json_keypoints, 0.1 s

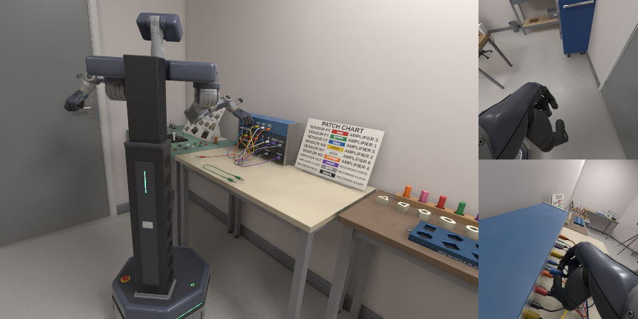R 518 -426 193, 6 -42 -90, -71 -66 26, 1, tips 17 36 106, 18 58 107, 7 45 62, -10 43 55, -22 42 51. L 351 636 247, 34 28 -90, 85 -49 17, 11, tips 17 -28 107, 17 -66 107, 6 -43 74, -10 -41 66, -22 -39 59. Base. Camera -1150 -420 496, 95 3 -30, 5 -100 6
{"right": {"points": [510.1, -375.7, 301.5, 525.0, -419.7, 190.4, 510.4, -433.3, 195.7], "thumb": [17.4, 35.9, 105.7], "index": [18.4, 58.0, 107.2], "middle": [6.5, 45.2, 62.4], "ring": [-10.0, 42.9, 55.5], "little": [-21.7, 41.7, 50.8]}, "left": {"points": [310.2, 602.4, 355.1, 364.5, 628.1, 250.1, 337.8, 643.4, 244.6], "thumb": [16.8, -28.3, 106.6], "index": [17.4, -65.8, 107.4], "middle": [6.2, -43.4, 74.0], "ring": [-9.8, -40.5, 65.7], "little": [-21.6, -39.4, 59.2]}, "base": [0.0, 0.0, 0.000]}

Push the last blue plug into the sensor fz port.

{"right": {"points": [515.1, -381.1, 301.5, 530.0, -425.4, 190.6, 515.9, -438.6, 195.7], "thumb": [21.9, 56.8, 92.8], "index": [22.8, 39.1, 94.3], "middle": [6.6, 45.2, 62.5], "ring": [-10.5, 42.6, 55.8], "little": [-21.3, 41.7, 50.9]}, "left": {"points": [310.5, 602.1, 355.2, 364.7, 627.8, 250.2, 338.0, 643.1, 244.8], "thumb": [16.9, -28.4, 106.6], "index": [17.2, -65.6, 107.2], "middle": [6.1, -43.7, 74.6], "ring": [-9.9, -40.6, 65.1], "little": [-21.5, -38.9, 59.4]}, "base": [0.0, 0.1, 0.000]}
